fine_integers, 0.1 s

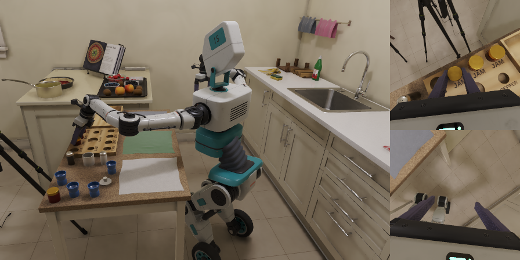R 362 -250 140, 0 0 -100, 0 -100 0, 128. L 560 577 47, 39 23 -89, 50 -86 0, 42. Base. Camera -699 1171 744, 56 -71 -44, -77 -63 4
36240,-25017,14001,31416,1,0,12800,56045,57713,4720,-28394,-7673,-6784,4204,0,0,0

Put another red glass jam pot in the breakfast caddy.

36216,-25010,13993,31416,1,0,12800,56045,57713,4721,-28392,-7670,-6785,5204,-5,0,0
